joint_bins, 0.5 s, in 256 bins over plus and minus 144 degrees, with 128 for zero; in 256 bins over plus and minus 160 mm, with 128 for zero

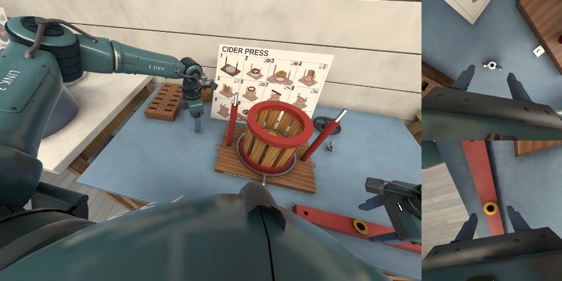R joints 107 91 -124 134 -102 78 -45, 286 -351 789, -1 0 -100, 100 -1 -1, 66. L joints 99 31 -120 80 -77 66 -15, 536 192 782, 1 -1 -100, -85 -52 0, 72. Torso joints 297. Base. Head 14 51. Camera 103 19 1220, 61 16 -77, 25 -97 0

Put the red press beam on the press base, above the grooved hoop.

124 126 126 127 124 123 129 152 128 128 128 128 128 128 128 167 128 128 128 128 128 128
